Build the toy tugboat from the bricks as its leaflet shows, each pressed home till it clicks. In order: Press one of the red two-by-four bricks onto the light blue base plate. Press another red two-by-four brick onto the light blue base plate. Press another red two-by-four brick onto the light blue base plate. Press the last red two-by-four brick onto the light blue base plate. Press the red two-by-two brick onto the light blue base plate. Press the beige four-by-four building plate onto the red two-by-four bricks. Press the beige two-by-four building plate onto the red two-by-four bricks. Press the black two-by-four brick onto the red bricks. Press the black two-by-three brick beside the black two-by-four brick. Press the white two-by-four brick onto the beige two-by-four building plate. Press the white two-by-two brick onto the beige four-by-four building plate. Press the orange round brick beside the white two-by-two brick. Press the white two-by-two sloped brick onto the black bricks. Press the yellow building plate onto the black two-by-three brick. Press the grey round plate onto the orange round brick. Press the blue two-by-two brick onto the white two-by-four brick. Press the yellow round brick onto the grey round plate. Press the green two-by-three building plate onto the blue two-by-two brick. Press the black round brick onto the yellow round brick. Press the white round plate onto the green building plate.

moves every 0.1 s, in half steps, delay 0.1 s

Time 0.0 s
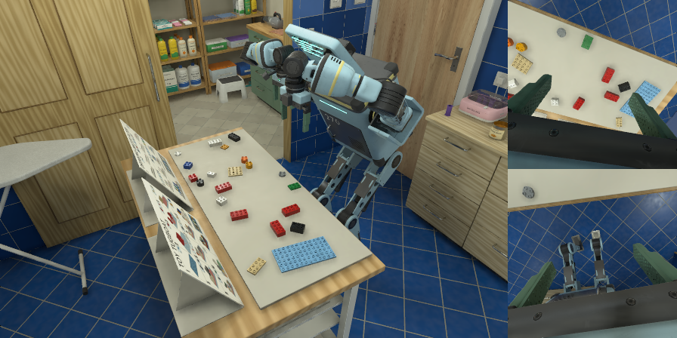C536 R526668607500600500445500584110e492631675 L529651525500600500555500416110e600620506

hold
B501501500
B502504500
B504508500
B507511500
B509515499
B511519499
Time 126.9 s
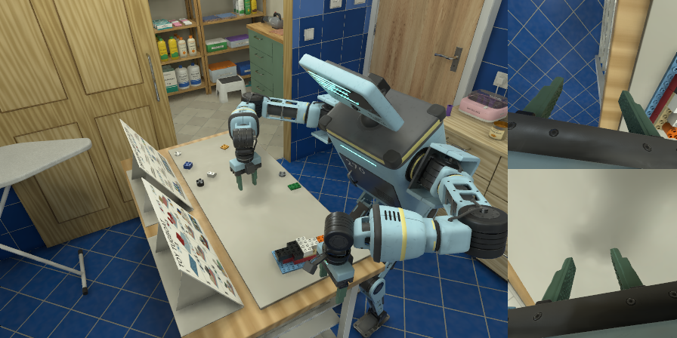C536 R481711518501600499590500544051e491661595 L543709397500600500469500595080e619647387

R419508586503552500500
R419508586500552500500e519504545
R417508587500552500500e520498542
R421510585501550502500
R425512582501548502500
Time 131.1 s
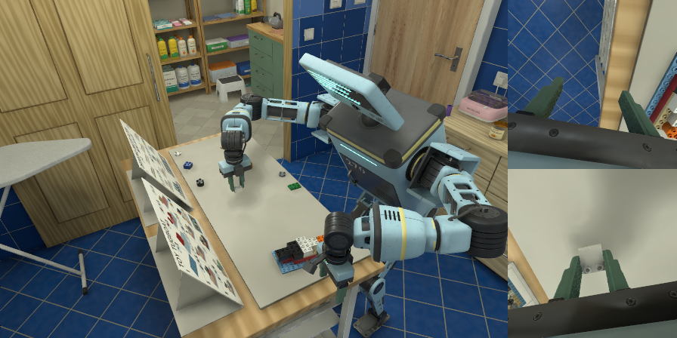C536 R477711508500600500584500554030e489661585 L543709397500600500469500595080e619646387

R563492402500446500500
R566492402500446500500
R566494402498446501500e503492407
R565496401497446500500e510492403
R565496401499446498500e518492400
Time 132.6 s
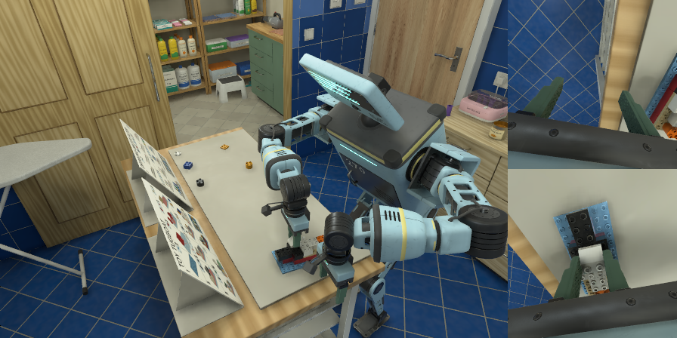C536 R523711440500600500470500595030e509660517 L543709396500600500469500595080e619647387

R500502497
hold
hold
R497508500502498499500
R496518501502496496500
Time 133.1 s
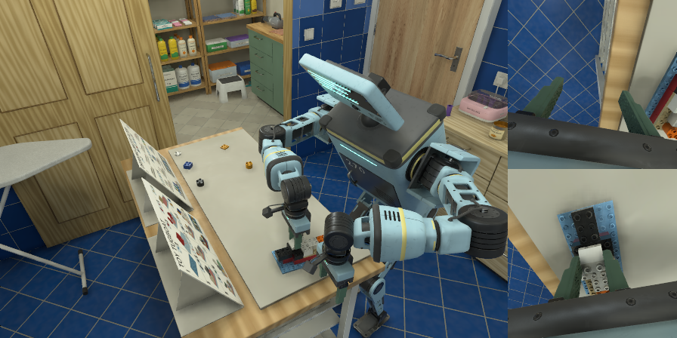C536 R523712440501600500468500595030e509661517 L543709397500600500469500595080e619647387

R497518500
R498512501
R504510499
R506512498
R506512501
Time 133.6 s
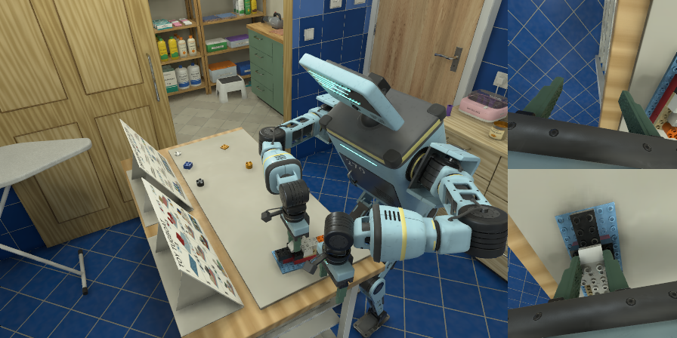C536 R523714440501600500467500594030e509663516 L543709397500600500469500595080e619647387

R505514504
R505512507
R502512506
R500522503
R500532500
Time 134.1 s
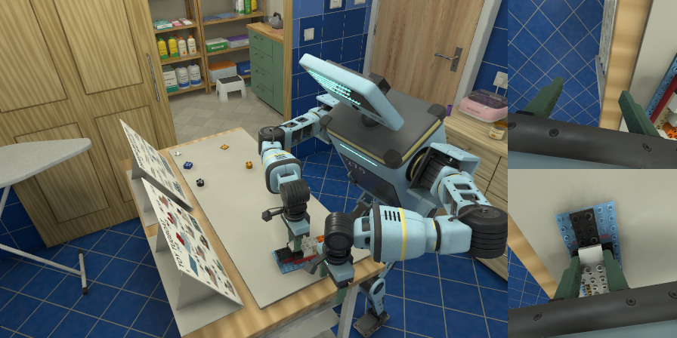C536 R523714440502600499467501594030e508663517 L543709397500600500469500595080e619647387

R502540499
R500544500
R500544500
R500542500
R500530500
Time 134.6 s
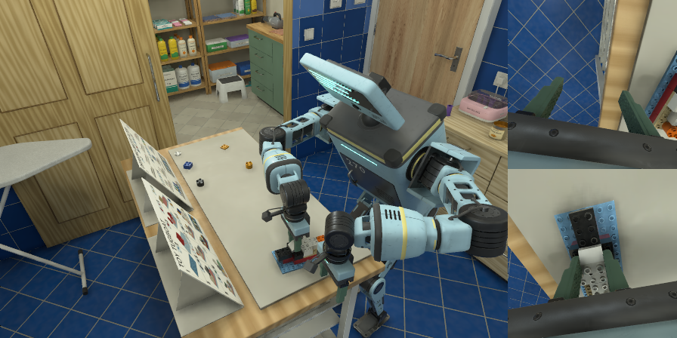C536 R523715440502600500467501595030e508663517 L543709397500600500469500595080e619647387

R500518500
R500516500
hold
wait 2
R500502500
R500492497
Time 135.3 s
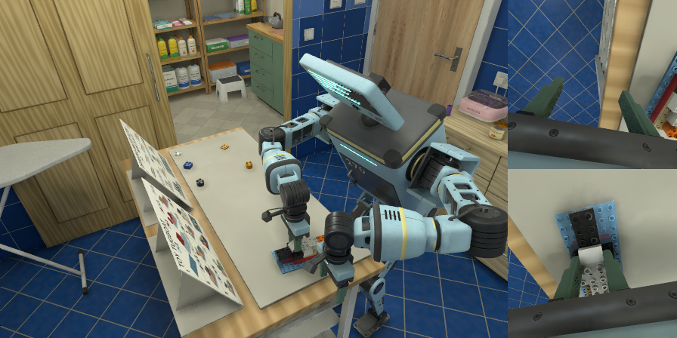C536 R523715440502600500467501594030e508663517 L543709397500600500469500595080e619647387

R499494498502498499500
R496502501
R496508501
R497510500
R503512498
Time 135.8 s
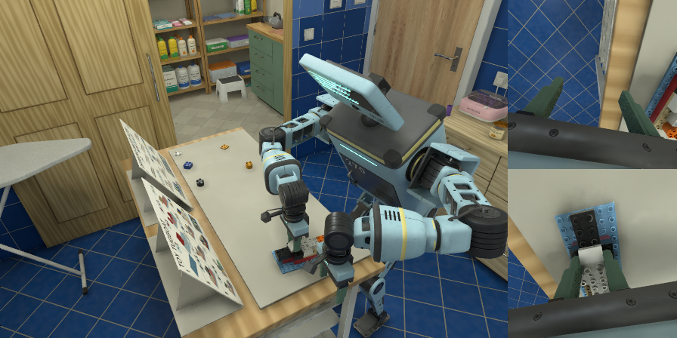C536 R523715440503600501466500594030e509663516 L543709397500600500469500595080e619647387

R506516498
R506518501
R505518504
R502516506
R500516507
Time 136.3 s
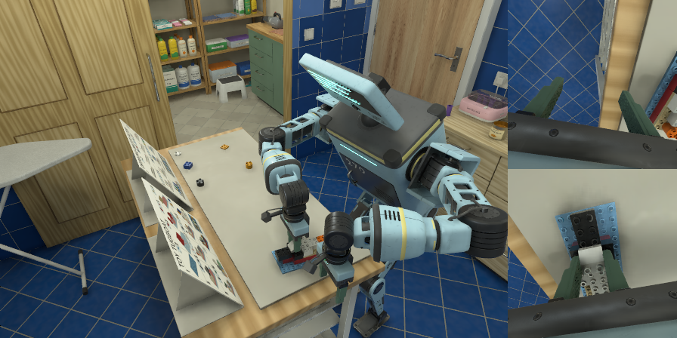C536 R523715440502600500466501594030e508663517 L543709397500600500469500595080e619647387

R501524504
R501534502
R500540500
R500544500
R501546502
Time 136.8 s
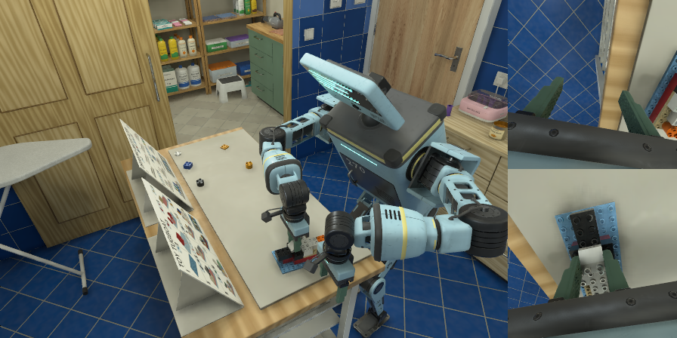C536 R523715440502600500466501594030e509663517 L543709397500600500469500595080e619647387

R501544502
R501532502
R501520502
R501518502
hold
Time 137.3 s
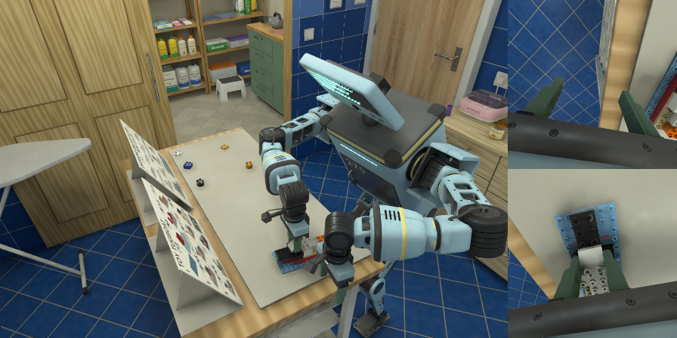C536 R523715440502600500466501594030e508663517 L543709397500600500469500595080e619647387

hold
hold
R502504499
R502494499
R499498498
R498506501500502500500
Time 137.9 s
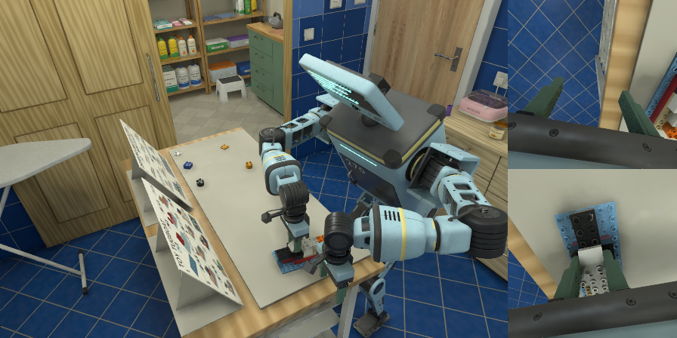C536 R523715440503600501466500594030e509663516 L543709396500600500469500595080e619647387

R503514500
R506514498
R506514501500500500500
R505516504
R503514508
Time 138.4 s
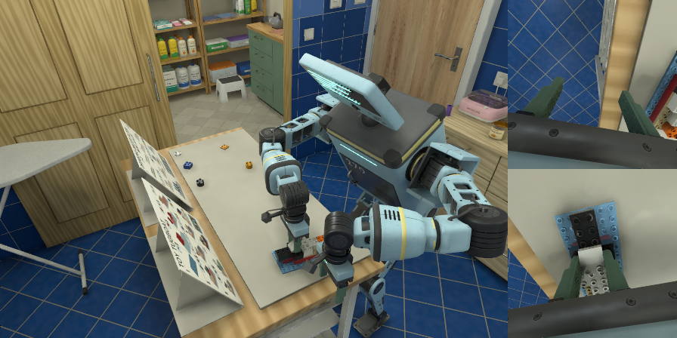C536 R523715440502600500467501595030e508663517 L543709397500600500469500595080e619647387

R500514507
R500522503
R500532500
R500538500
R500544500
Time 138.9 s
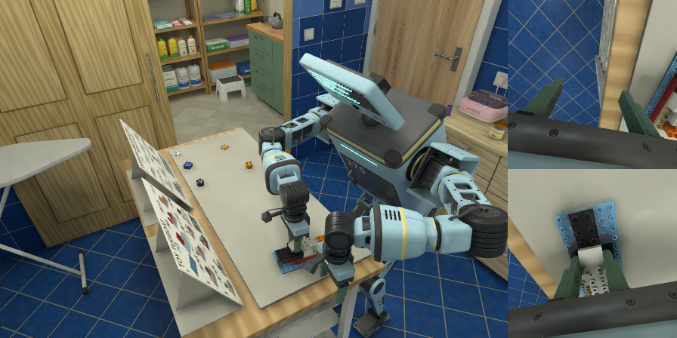C536 R523715440502600500467501594030e508664517 L543709397500600500469500595080e619647387

hold
R500542500
R500532500
R500522500
R500520500
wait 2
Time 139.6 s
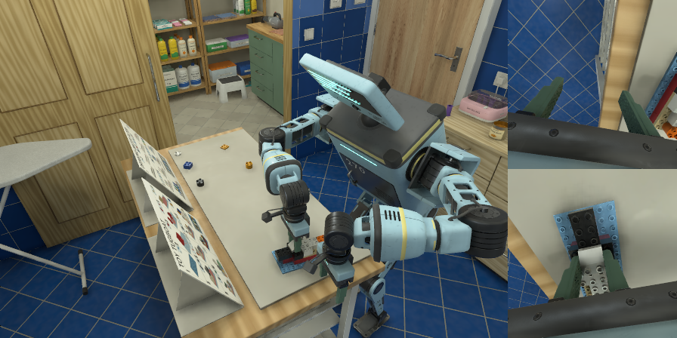C536 R523715440502600500467501594030e508664517 L543709397500600500469500595080e619647387

hold
R499506498 L499502498
R500494497
R503490498
R506494501499500498500
R504502502
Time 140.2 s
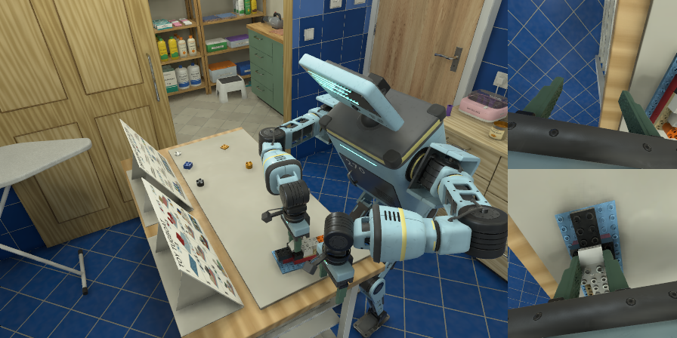C536 R523714440502600501467500594030e509663516 L543709396500600500469500595080e620647387

R500506500
hold
hold
hold
hold
R500504500
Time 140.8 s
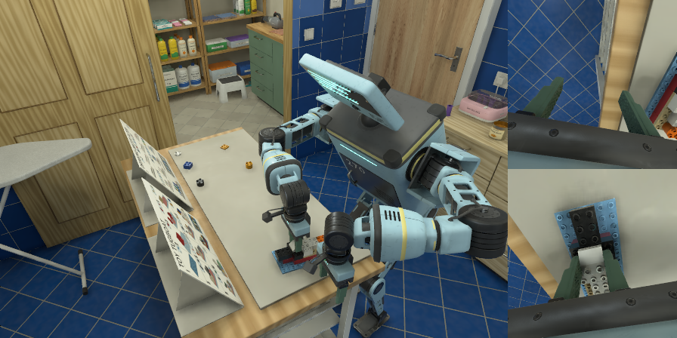C536 R524715440503600500467501594030e508663517 L543709397500600500469500595080e620647387

R500506500
R500508500
R500510500
hold
R500508500
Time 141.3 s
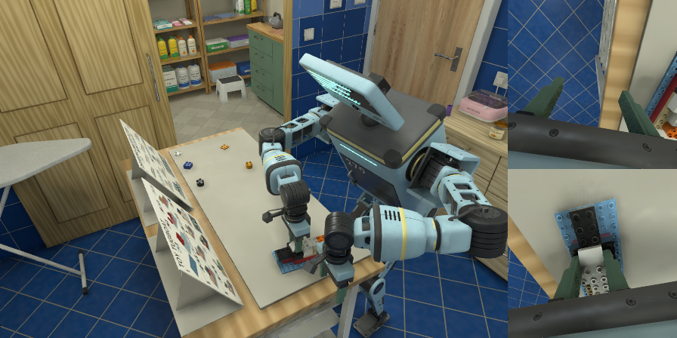C536 R524715440503600500467501594030e508664517 L543709397500600500469500595080e620647387

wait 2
R500508503
R501508502
R502508499
hold
R499508498
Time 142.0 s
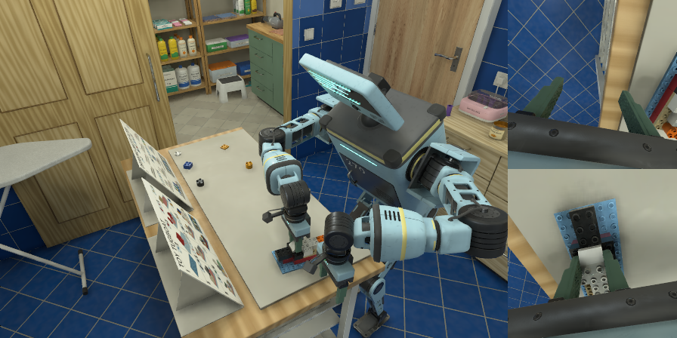C536 R524715440503600500467501594030e509664516 L543709397500600500469500595080e619647387

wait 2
R497508500
hold
R496508501
R497508502
R498508504
hold
R501508504
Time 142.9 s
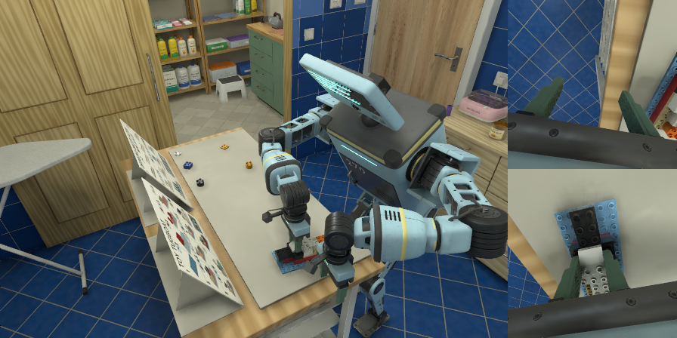C536 R524715440503600500467501594030e508664517 L543709397500600500469500595080e620647387

R501506502
hold
R500508500
hold
R501510502
hold
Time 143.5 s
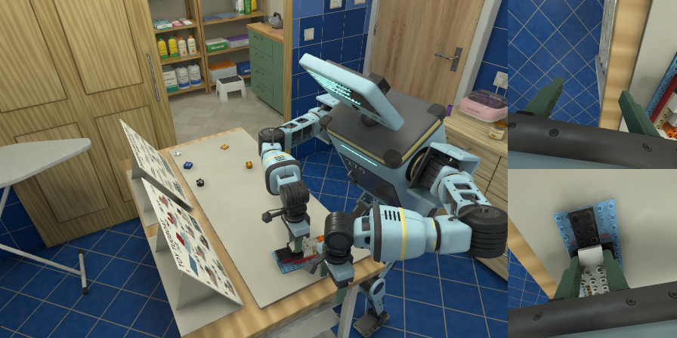C536 R524716440503600500467501595030e508664517 L543709397500600500469500595080e619647387

R501512502502500499500
hold
R500514500
R500516500500500500500
R500516500
R500518500
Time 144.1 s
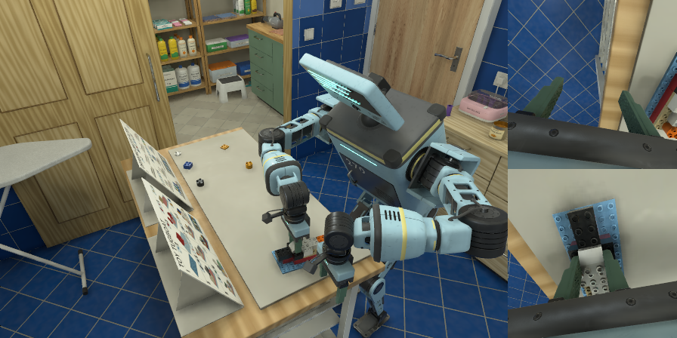C536 R524716440503600500468501595030e508664517 L543709397500600500469500595080e619647387

R500520500
R500522500502500499500
R500526500503500500500
R501528502
R501530502503500500500
R500532503
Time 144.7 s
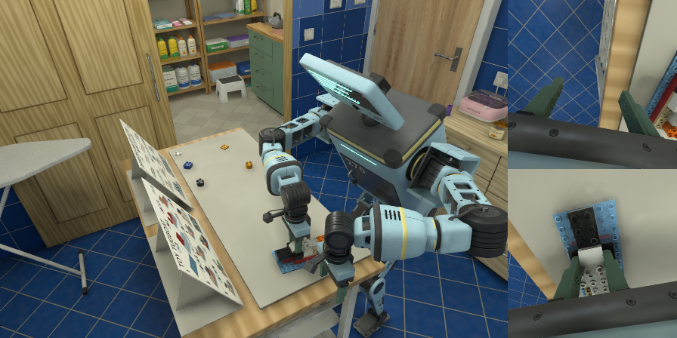C536 R524716440501600500468501595030e508664517 L543709397500600500469500595080e619647387

R500534503
R499502498500500500500
hold
R499502498
hold
hold
